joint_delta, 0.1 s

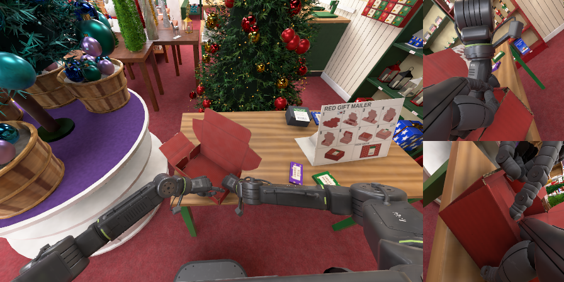R joints 45 43 -92 108 7 -47 38, 432 -102 19, 23 -20 -95, 64 77 0, 9, tips 12 29 104, 18 50 105, 4 50 104, -11 49 102, -23 50 92. L joints 18 31 -51 103 68 -43 -44, 392 -9 64, 7 -32 -94, -21 92 -33, 0, tips 27 -65 79, 24 -95 101, 5 -34 54, -8 -32 49, -19 -32 46. Torso joints 801. Base. Head -3 49. Camera 129 -3 689, 66 -3 -75, -5 -100 0

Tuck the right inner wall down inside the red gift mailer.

R500499500497501502500491t502506499i500498499m500499499r500499500l500500500 L504495493493478489513500t500500500i499520505m500500500r500500500l500500500 B500500500
